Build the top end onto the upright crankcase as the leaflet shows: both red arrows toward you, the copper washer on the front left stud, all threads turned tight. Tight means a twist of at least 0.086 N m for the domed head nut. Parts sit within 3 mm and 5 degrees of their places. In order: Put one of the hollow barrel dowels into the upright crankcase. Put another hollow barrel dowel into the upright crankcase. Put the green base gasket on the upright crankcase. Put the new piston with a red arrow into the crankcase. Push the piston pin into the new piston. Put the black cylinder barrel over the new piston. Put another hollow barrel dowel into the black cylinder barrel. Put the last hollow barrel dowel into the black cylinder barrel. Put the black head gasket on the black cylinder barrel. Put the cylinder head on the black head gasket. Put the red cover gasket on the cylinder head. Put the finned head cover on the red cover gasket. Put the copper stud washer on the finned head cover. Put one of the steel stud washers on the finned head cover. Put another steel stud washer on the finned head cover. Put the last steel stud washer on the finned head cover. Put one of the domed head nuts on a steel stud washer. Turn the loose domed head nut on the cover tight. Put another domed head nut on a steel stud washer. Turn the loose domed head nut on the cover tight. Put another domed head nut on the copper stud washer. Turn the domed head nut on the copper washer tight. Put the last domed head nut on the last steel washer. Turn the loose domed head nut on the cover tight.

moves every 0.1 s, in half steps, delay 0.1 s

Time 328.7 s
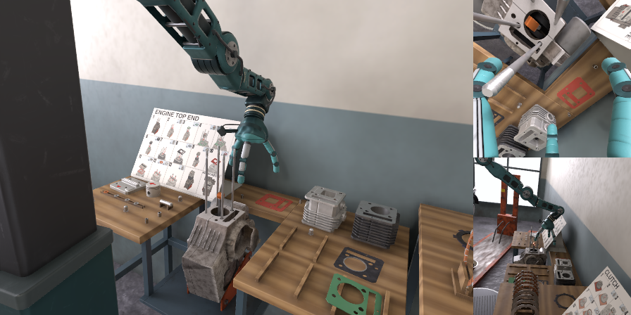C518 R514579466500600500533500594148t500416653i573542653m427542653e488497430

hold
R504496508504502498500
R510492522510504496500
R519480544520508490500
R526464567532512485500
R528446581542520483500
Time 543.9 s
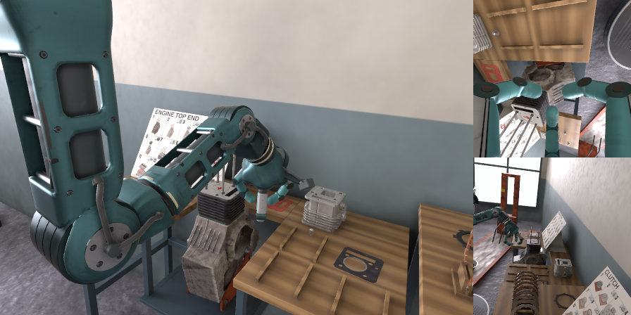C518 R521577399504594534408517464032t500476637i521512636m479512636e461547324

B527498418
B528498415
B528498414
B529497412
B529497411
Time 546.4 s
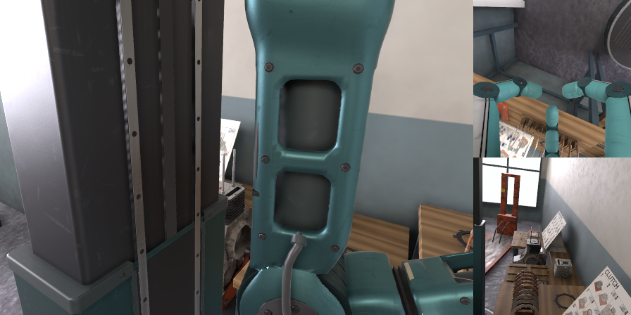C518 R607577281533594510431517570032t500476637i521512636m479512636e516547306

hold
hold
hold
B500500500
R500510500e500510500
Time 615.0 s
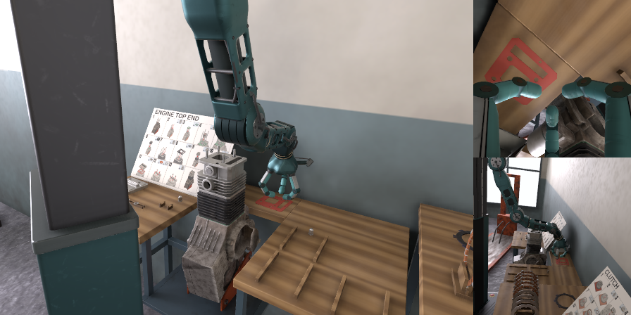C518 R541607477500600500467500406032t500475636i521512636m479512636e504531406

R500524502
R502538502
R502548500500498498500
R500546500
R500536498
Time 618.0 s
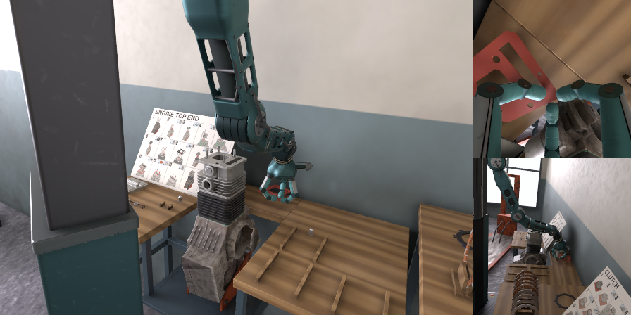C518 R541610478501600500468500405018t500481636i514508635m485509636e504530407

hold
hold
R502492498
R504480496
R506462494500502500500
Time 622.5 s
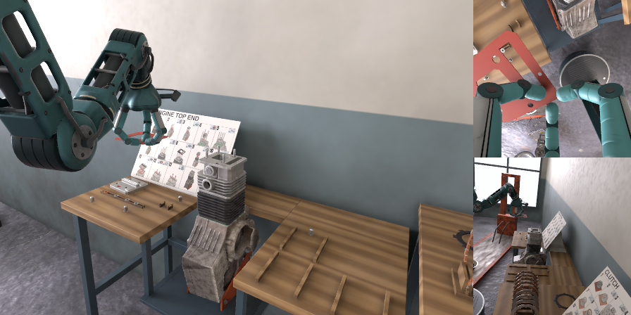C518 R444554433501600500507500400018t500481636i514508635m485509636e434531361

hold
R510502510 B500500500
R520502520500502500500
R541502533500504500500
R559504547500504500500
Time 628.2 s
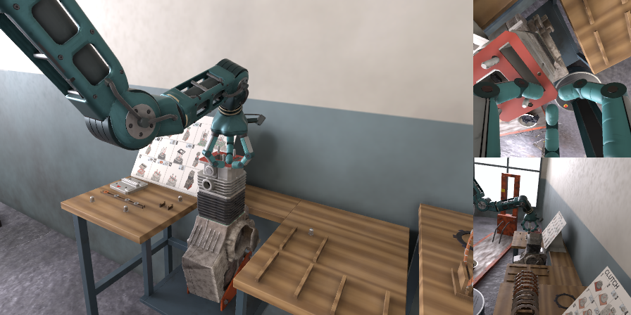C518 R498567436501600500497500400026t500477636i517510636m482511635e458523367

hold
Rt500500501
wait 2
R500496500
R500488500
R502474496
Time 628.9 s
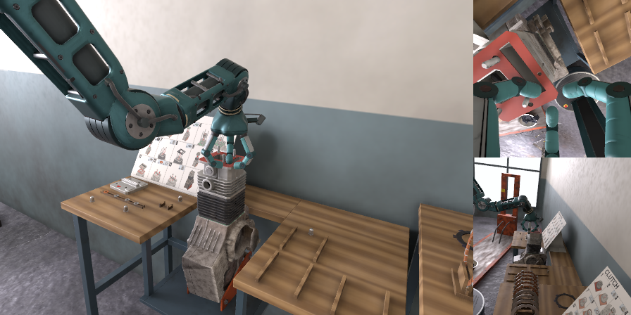C518 R498567436501600500497500400034t500475637i522512636m478512636e458523367

R504460488
R507450478
R509446470
R507454470
R505468476
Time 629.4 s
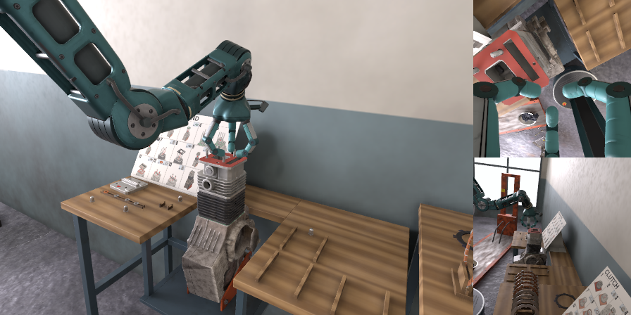C518 R499557432501600501497501400034t500474637i522512636m478512636e459522366

R502484488
hold
hold
hold
R500490500t500498500i503501500m498501500
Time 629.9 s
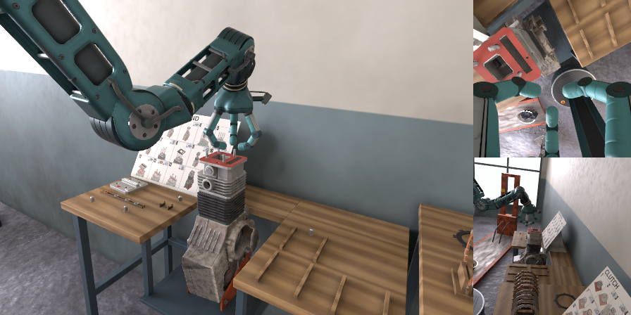C518 R500552429501600500497500400034t500474637i522512636m478512636e460522365

R500480500t500493501i507504502m493504502
R502476500t500489506i512507509m488507509
R500478500t500486514i511506513m489507513
R500486500t500484513i515509512m485509512
Rt500483508i516509507m484509507
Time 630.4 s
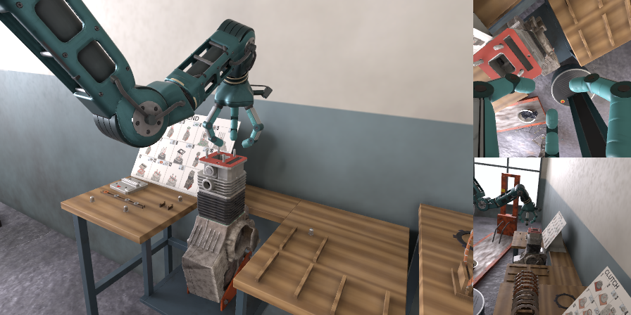C518 R500548428501600500497500400058t500463644i533519645m467519645e461521366

Rt500482503i517510503m483510503
Rt500482500i516509501m484509501
Rt500481499i516509500m484509500
Rt500483500i514508500m486508500
B500500501
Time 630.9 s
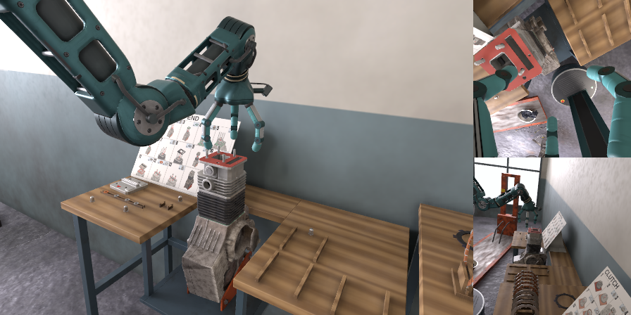C518 R500547429501600500497500400115t500434652i557533653m443533652e461521367

B500500508
B500500518
B500500530
B500500541
R496500502 B500500551
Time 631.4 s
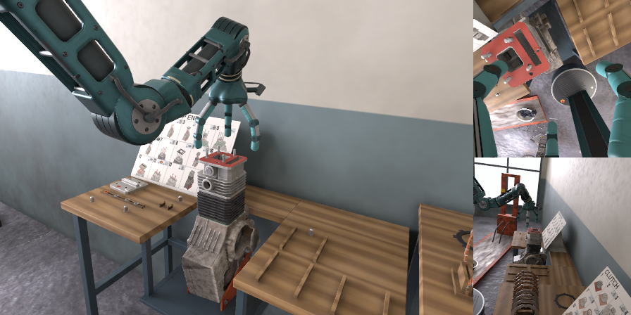C518 R495547432501600500502500400136t500423653i566538653m434538652e459521369

R496500502500498500500 B500500559
B500500566
B500500572
B500500577
B500500582
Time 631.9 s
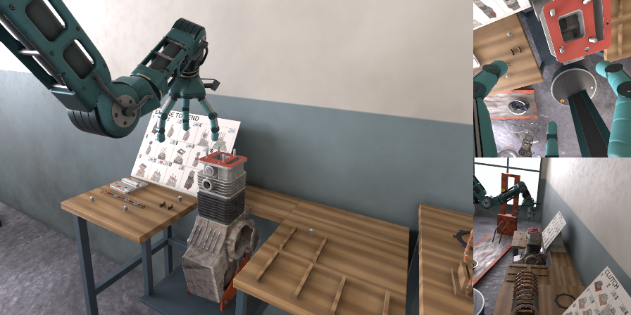C518 R466547446500600501524500403136t500423653i566538653m434538652e445521376

R498498500 B500500583
B500500583
B500500582
B500500580
B500500575
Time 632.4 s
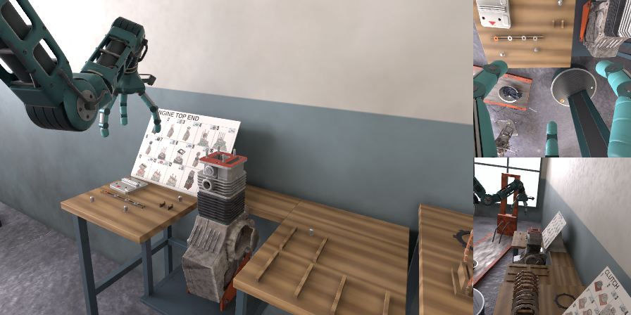C518 R424547454500600501552500414136t500423653i566538653m434538652e425521381

B500500569
B500500562
R502500500 B500500555
B500500545
B500500535
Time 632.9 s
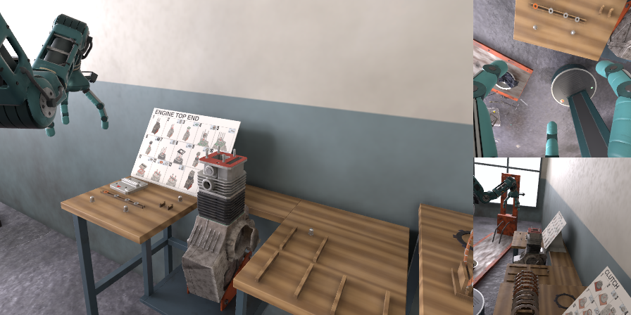C518 R389547452500600501571500429136t500423653i566538653m434538652e407521381

R502500500 B500500524
B500500513
R504500500 B503500504
B512500499
B526500499
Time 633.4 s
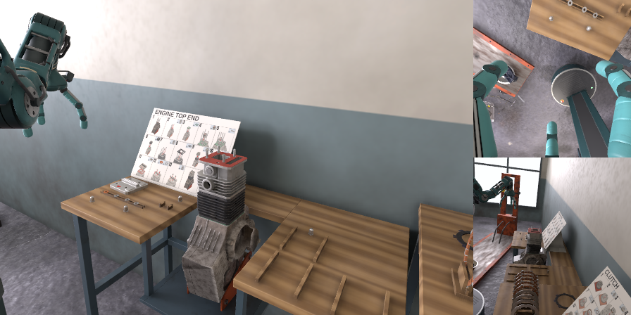C518 R379547449500600501576500435136t500423653i566538653m434538652e402521380

R498504508498502500500 B539500500
B549500500
B558500500
B564500500
B566500500
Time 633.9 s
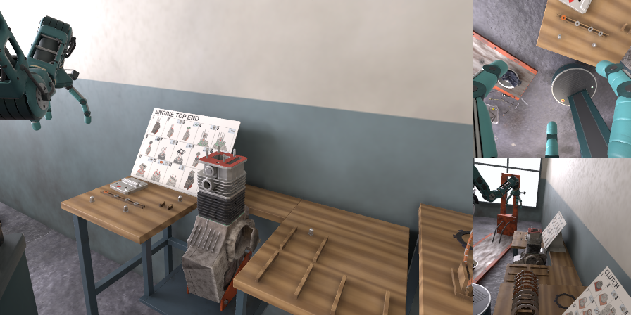C518 R372547469500600500575500434136t500423653i566538653m434538652e395521400

R500500498 B565500500
B562500500
B555500500
B546500500
B534500500
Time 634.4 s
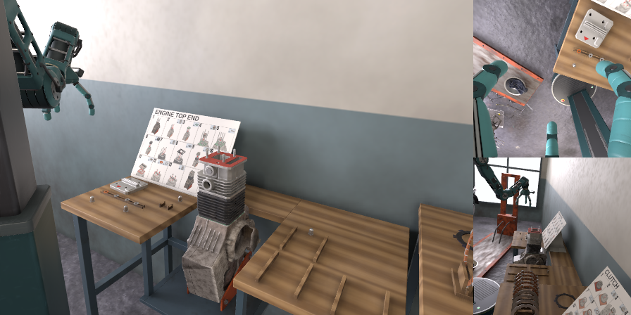C518 R361548500500600500575500434136t500423653i566538653m434538652e384521431

B522500500
hold
hold
hold
hold
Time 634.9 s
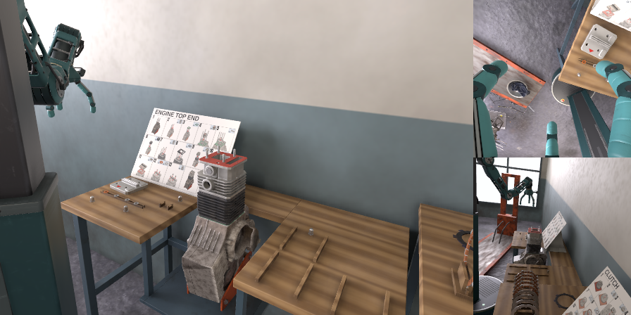C518 R357548509500600500576500434136t500423653i566538653m434538652e381521440

hold
hold
hold
hold
hold
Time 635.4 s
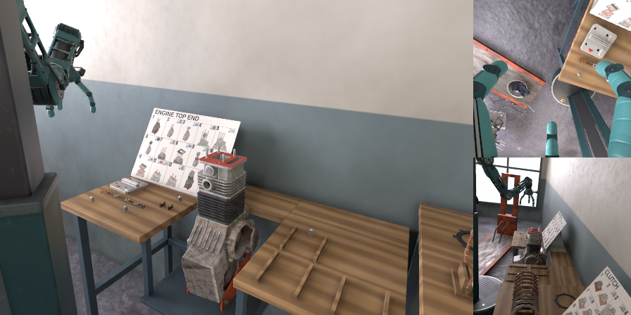C518 R357548509500600500575500434136t500423653i566538653m434538652e381521440

R510512502500504500500
R522528507500510500500
R540554513500518500500
R558574515500526500500
R574590514500532500500
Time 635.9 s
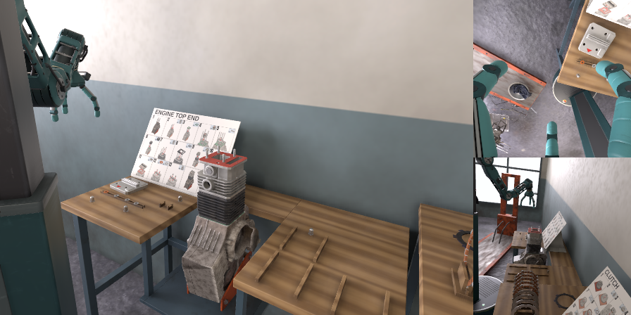C518 R362553510500600500571500429136t500423653i566538653m434538652e383522438

R582598514500534500500
R584602510502536500500
R586604508502536500500
R586604504502536500500
R584602504502536500500
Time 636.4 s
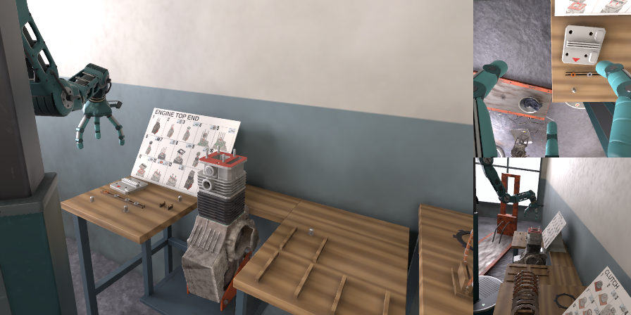C518 R383578513499600500546500411136t500423653i566538653m434538652e390526432

R578594498502532498500
R570582496500528498500
R552560495500522498500
R534538497502514500500
R516518498502506500500
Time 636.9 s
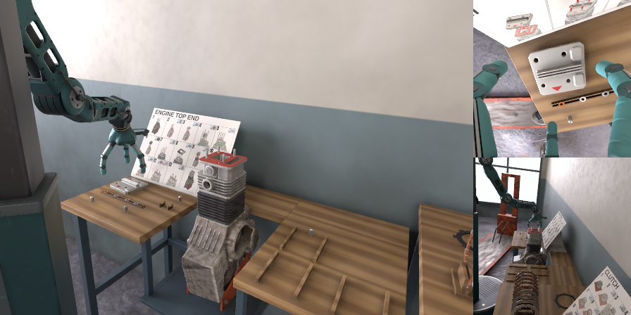C518 R402601513500600499520499402136t500423653i566538653m434538652e396525434

hold
hold
hold
R500502500
R500510500e498510498
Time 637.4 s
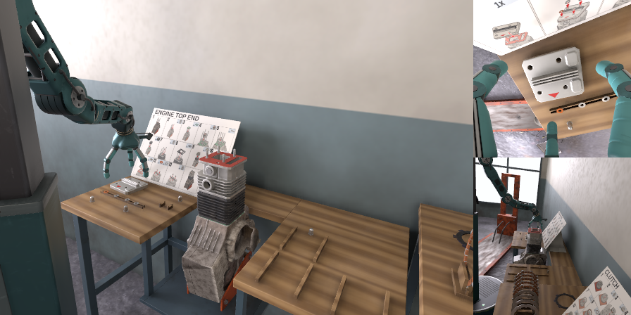C518 R404603513500600500518500402136t500423653i566538653m434538652e397525434

R500522500e498522498
R500528498e498530498
R500522500e498524498
hold
hold
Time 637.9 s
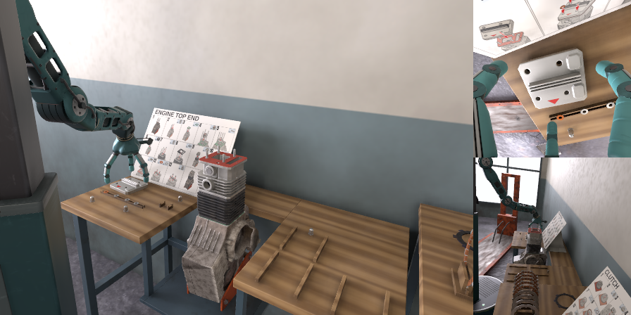C518 R404609513500600500518500402136t500423653i566538653m434538652e397530433

hold
hold
hold
R498506502
R498512502
R498520502
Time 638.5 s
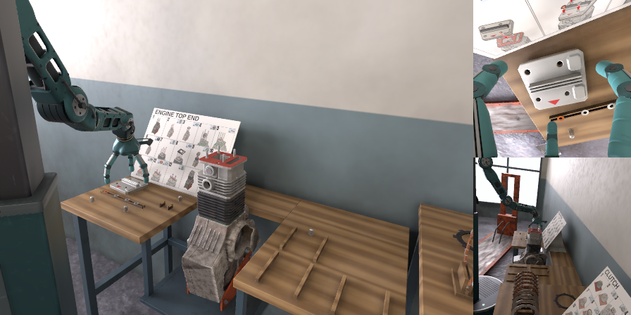C518 R403609513500600500518500402136t500423653i566538653m434538652e397530434

R498524502500502498500
R498526502
R498524500
R500516500
R500512498
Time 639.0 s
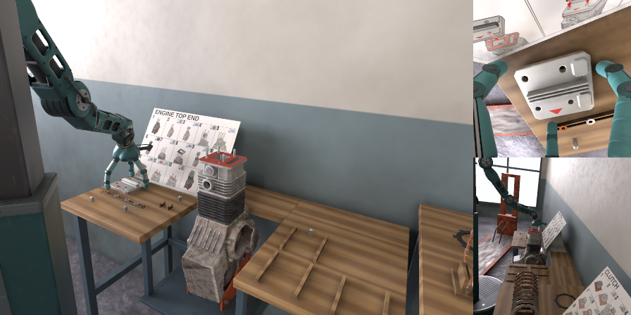C518 R403615513500600500517500401136t500423653i566538653m434538652e397528438

hold
hold
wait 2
Rt500506500i496498500m504497500
hold
Ri496498500m504497500
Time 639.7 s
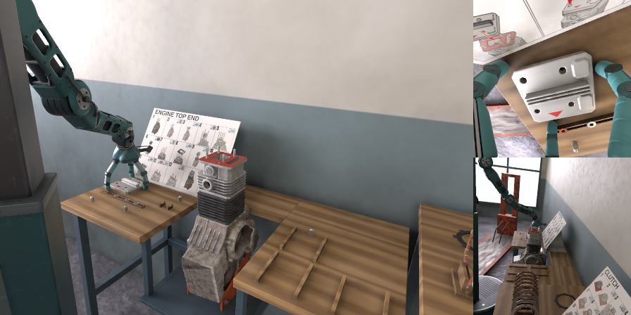C518 R403616513500600500517500401131t500426653i564537653m436537652e397527439

Rt500502500i496498500m504497500
Ri496498500m505497500
Rt500502500i496498500m505497500
Rt500503500i501500500m505497500
Rt500503500m505497500
Rt500503500m505497500
Rt500498500m501499501
Rt500508501i488493501m512493501
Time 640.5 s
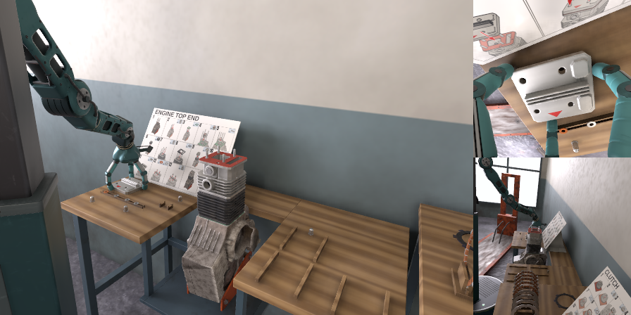C518 R403616513500600500517500401119t500432653i561535653m445532652e397527439

Rt500518500i476486500m523486499
Rt500526499i467481498m533481495
hold
Rm531482496
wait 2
R500496502
R500488502
R500478502
R500466500
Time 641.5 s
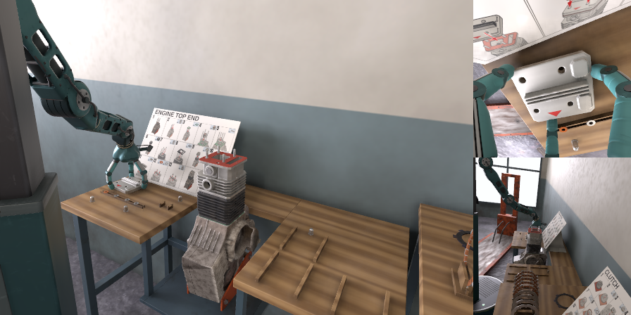C518 R403615514500600500517500401113t500434653i558533653m447531652e397528438

R500454500
R500452500
R500464498
R500478498
hold
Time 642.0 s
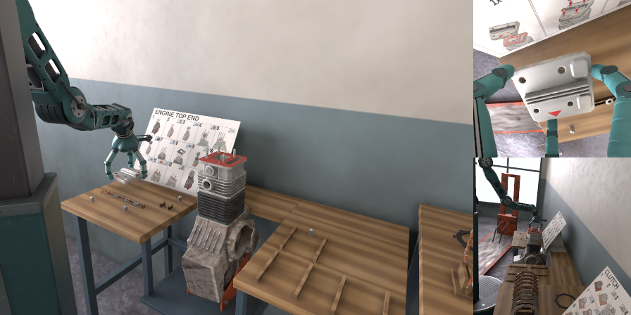C518 R403605513500600500517500401113t500434653i558533653m447531652e396531433

hold
hold
R500502500
R500510500e500512500
R500520500e500524500
R500518500i470482498m530481496e500524500
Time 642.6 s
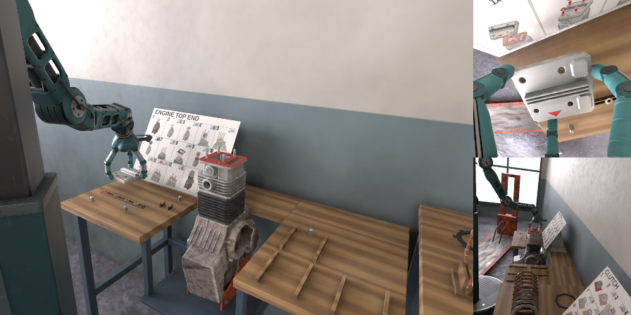C518 R403606513500600500517500401113t500434653i558533653m447531652e396532433

Ri470482498m530481496
Ri470482498m530481496
Ri470482498m530481496
Ri470482498m530481496
Ri470482498m530481496
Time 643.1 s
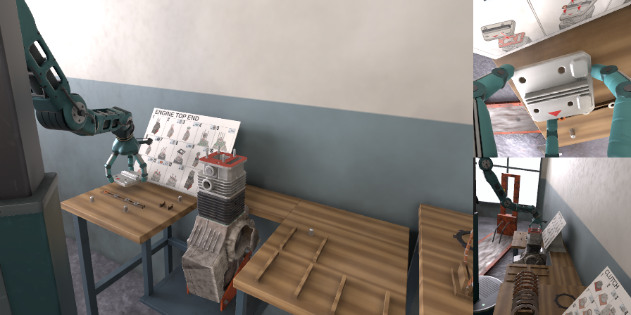C518 R403609513500600500517500401113t500434653i558533653m447531652e396535433

R502496500i470481498m530481496
R510490500i470481498m530481496
R524480497i470481498m530481496
R542466497i470481498m530481496
R560452495500498500500i470481498m530481496
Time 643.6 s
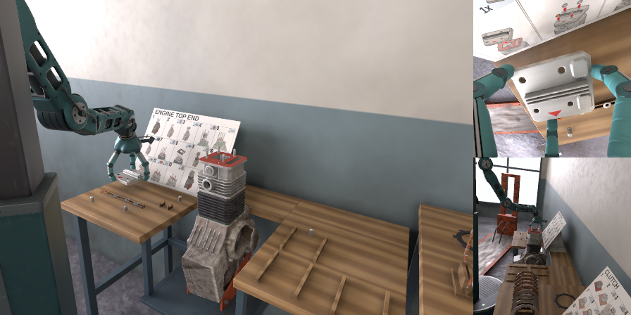C518 R406606513500600500517500401113t500434653i558533653m447531652e397535432

R578438490i470481498m530481496
R592428484i470481498m529481496
R598422478500498500500i470481498m529480496
R601422472i470481498m529480496
R601422466498498500500i470481498m529480496
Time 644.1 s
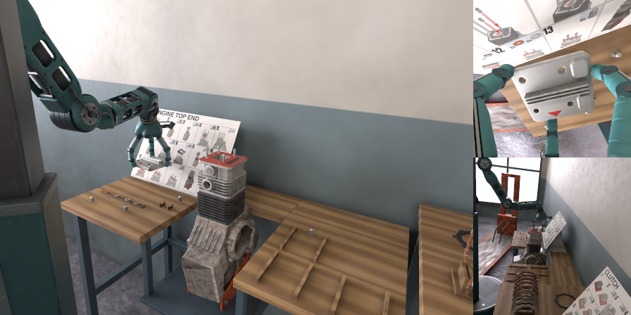C518 R428589509500600500519500402113t500434653i558533653m447531652e405534431

R601422460498498500500i470481498m529480496
R599424456i470481498m529480496
R597428450500498500500i470481498m529480496
R595428444500496500500i470481498m529480496
R593430438i470481498m529480496
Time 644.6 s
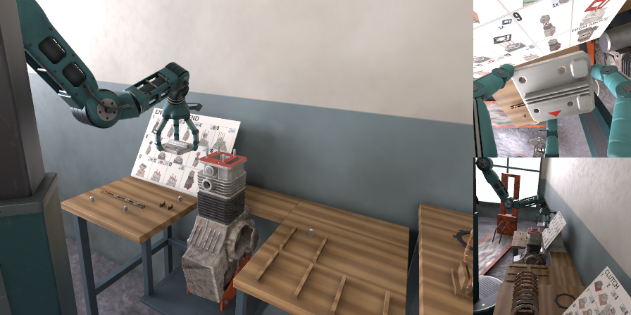C518 R455570498500600500521500402113t500434653i558533653m447531652e418531430

R590432432498498498500i470481498m529480496
R588436426498498498500i470481498m529480496
R584438422i470481498m529480496
R582444416500498500500i471481498m529480496
R580452408i471481498m529480496
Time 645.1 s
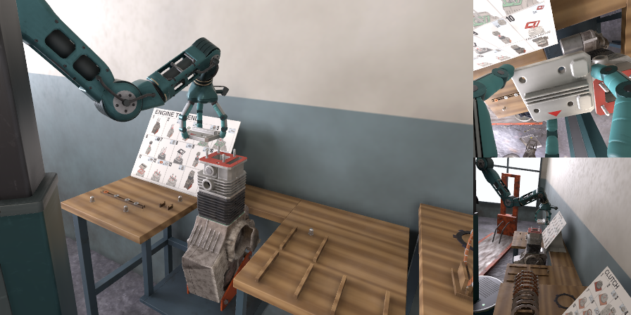C518 R478554479501600500523500403113t500433653i558533653m447531652e433525426

R576464402498498500500i471481498m529480496
R572480396498496500500i471481498m529480496
R564494399i471481498m529480496
R552510405i471481498m529479496
R540518419i471480498m529479496
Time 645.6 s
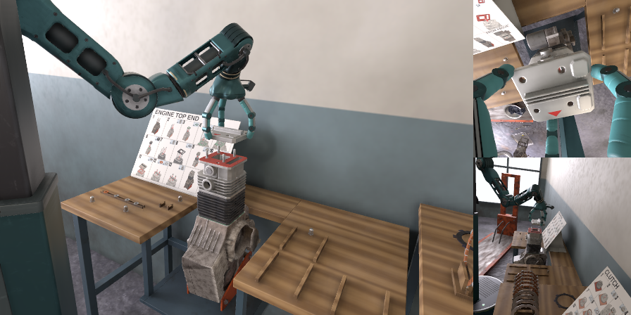C518 R497548454500600500525500403113t500434653i558533653m447531652e446520415

R529524439498498500500i471480498m529479496
R519522458i471480498m529479496
R509514478i471480498m529479496
R502508492500500498500i471480498m529479496
Ri471480498m529479496
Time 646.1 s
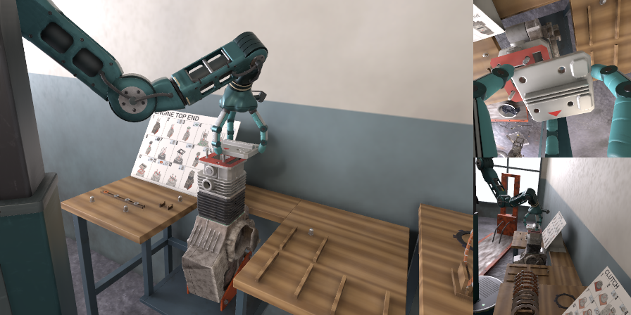C518 R503554442500600500526500403113t500433653i558533653m447531652e448521407

R498500498i471480498m529479496
Ri471480498m529479496
Ri471480499m528479496
R498498502i471480499m528479496
R492496508i471480498m528479496
R484496516i471480498m528479496
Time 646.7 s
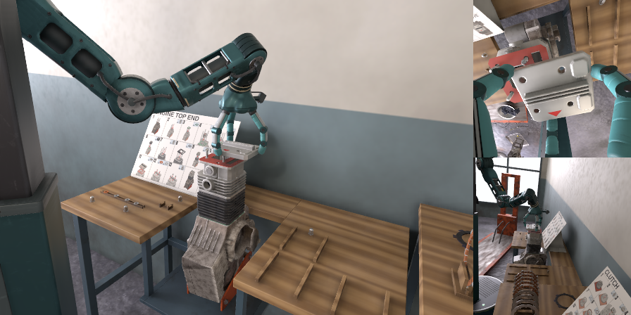C518 R502554441501600500526500403113t500433653i558533653m447531652e448521407

R475496527i471480498m528479496
R469496535i471480498m528479496
R467496537i471480498m528479496
R471498533i471480498m528478496
R479502522i471480498m528478496
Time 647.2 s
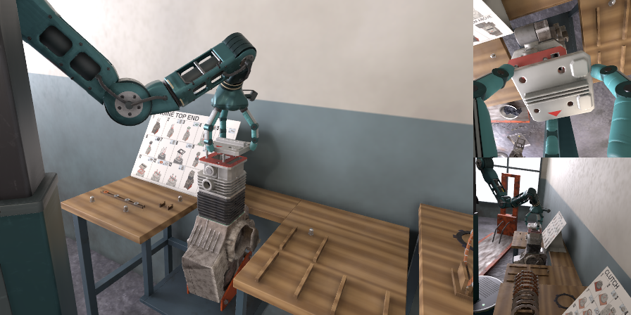C518 R496554448501600500526499403113t500433653i558533653m447531652e444523410

R488508512i471480498m528478496
R496512502i471480498m528478496
R498512500i471480498m528478496
R500512500i471480498m528478496
R500512500i471480498m528478496
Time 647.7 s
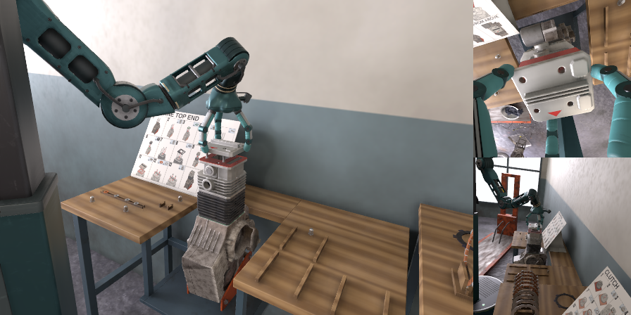C518 R493556452501600500526500403113t500433653i558533653m447531652e442525411

R500508500500502500500i471480498m528478496
R500504498i471480498m528478496
R498500498500500500500i471480498m528478496
Ri471479498m528478496
Ri471479498m528478496
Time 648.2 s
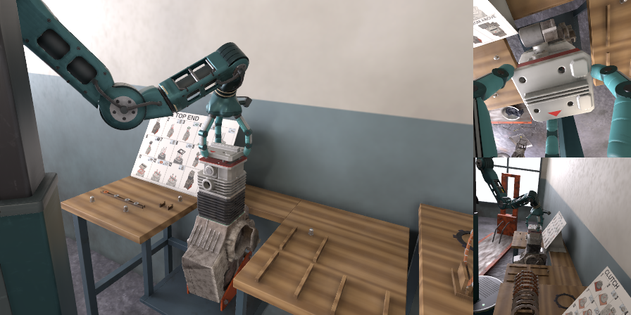C518 R493559452501600500525500403113t500433653i558533653m447531652e441526411

Ri472479498m528478496
R500498500i472479498m528478496
R500502500i472479498m528478496
R500506500i472479498m528478496
R500512500i472479498m528478496
R500514500i472479498m528478496
R498512500i472479498m528478496
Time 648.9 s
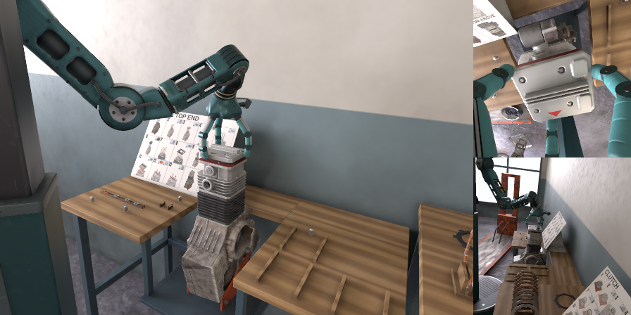C518 R493560452501600500526500403113t500433653i558533653m447531652e441526411

R498508500i472479498m528478496
Ri472479498m528478496
Ri472479498m528477496
Ri472479498m528477496
Ri472479498m528477496
R500500498t500516500i482486500m519485499
Rt500504500i496497500m504496500
Rt500499500i501500500m499500500
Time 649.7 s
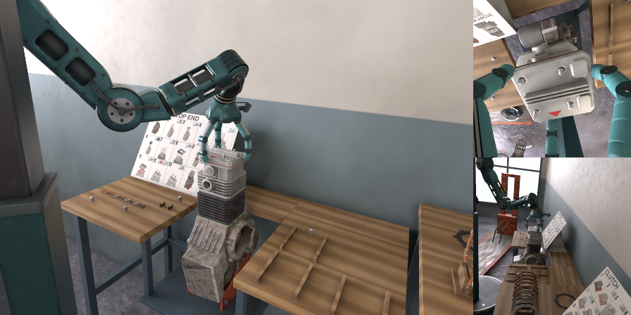C518 R493563452501600500526500403114t500433653i558534653m447531652e440527411

Rt500499500i501501500m499501500
Rt500499500i501501500m499501500
Rt500498500i502501500m498501500
Rt500494500i506503500m492505500
Rt500492500i508505500m489506500
Ri506503500
Rt500498500i501501500
hold
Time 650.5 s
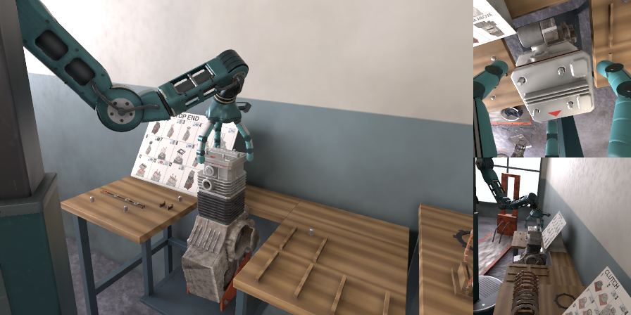C518 R493563451501600500526500403137t500423652i567539653m435537652e440527411

Rt500501500
R500498500
R500492500
R500480500
R500466500
R500458502
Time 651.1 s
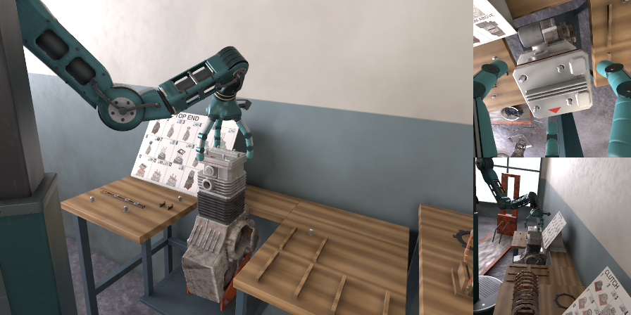C518 R493560451501600500526499403137t500424652i567538653m434538652e440526411

R500460500
R500470500
hold
R500496500
hold
